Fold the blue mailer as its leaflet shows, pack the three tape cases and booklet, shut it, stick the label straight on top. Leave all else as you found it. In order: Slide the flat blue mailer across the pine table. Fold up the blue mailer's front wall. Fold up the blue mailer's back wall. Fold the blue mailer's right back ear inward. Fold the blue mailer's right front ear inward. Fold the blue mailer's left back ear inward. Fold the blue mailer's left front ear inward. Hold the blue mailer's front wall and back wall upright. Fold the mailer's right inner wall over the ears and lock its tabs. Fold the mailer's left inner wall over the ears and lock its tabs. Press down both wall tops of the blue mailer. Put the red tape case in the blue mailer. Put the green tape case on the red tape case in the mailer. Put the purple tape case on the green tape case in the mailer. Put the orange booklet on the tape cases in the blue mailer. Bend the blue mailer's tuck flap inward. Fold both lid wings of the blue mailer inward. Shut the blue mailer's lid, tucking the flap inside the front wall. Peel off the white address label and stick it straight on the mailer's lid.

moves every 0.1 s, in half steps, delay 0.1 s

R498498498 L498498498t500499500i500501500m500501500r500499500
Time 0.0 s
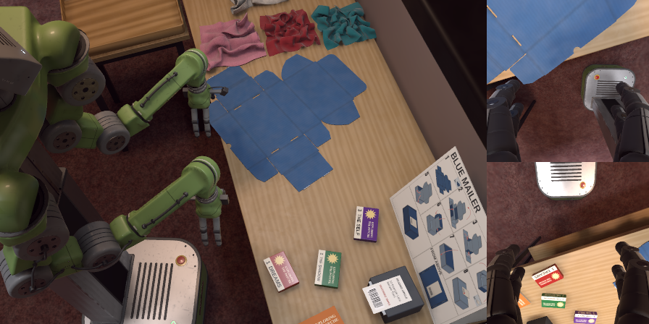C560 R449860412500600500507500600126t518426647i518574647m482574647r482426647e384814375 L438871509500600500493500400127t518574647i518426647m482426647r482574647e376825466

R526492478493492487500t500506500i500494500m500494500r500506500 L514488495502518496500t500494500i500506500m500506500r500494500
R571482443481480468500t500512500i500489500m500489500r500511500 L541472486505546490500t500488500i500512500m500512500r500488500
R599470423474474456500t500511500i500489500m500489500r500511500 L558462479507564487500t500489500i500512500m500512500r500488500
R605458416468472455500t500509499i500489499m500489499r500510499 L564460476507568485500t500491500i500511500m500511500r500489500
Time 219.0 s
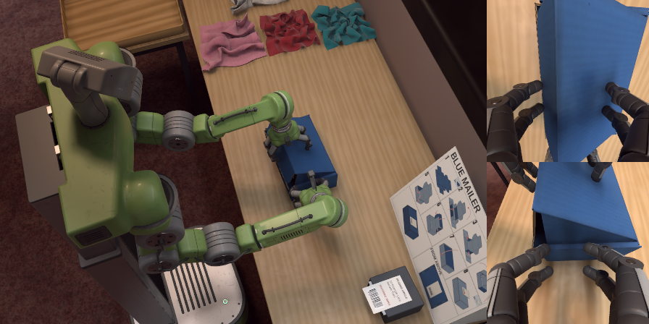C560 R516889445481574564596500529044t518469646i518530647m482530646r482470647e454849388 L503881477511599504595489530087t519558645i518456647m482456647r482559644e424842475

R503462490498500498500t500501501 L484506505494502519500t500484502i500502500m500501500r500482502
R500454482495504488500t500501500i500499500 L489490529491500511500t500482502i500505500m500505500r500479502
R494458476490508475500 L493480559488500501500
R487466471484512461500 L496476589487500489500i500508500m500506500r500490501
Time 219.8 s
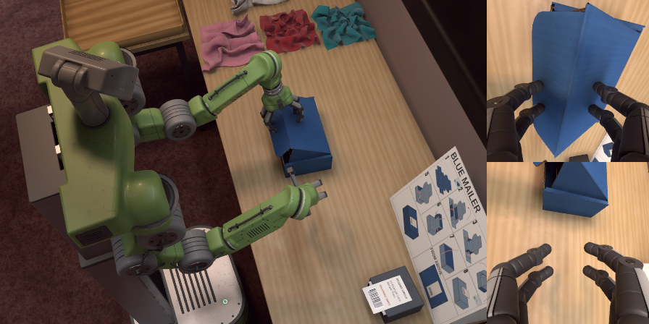C560 R515877434525585546590462520044t518470647i518530647m482530646r482470647e432853383 L503873507524596488593481532064t518540647i518460647m482460647r482537646e422841486

R487482467470516453500 L500498522i500503500m500502500r500498500
R487482465470516453500 L498498500i500501500r500501500
R487484467470516457500 Lt500498500m500499500r500502500
R492490481482510474500 Li500500499m500498500
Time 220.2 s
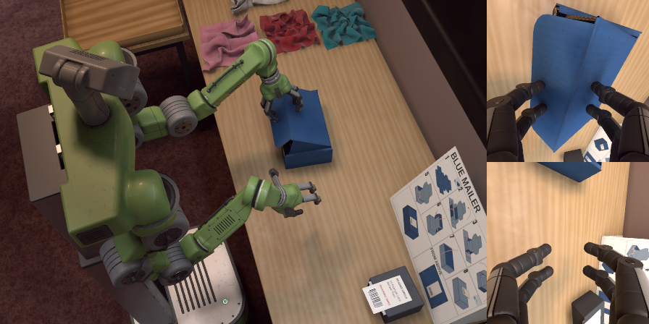C560 R514873427555580525577440521044t518470647i518530647m482530646r482470647e420856378 L503873510526596487592479533062t518539647i518461647m482461647r482536646e422841488

R497496492493504491500 Lt500499500r500502500
Li500499500r500502500
Lm500498500
R499502506502498504500
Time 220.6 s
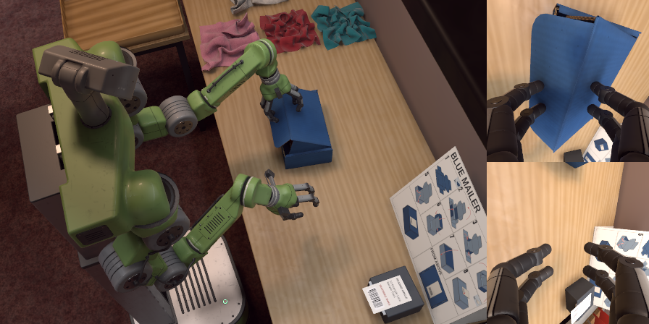C560 R513872425562576519573436522044t518470647i518530647m482530646r482470647e417857375 L503873510526596487592479533063t518538647i518459646m482460647r482538646e422841488

R499506534518496518500 Lt500501500m500501500r500499500
R500508564531494535500e552502538 Lm500501500r500499500e500500500
R501508580538492545500 Le502506502
R501510582538492547500
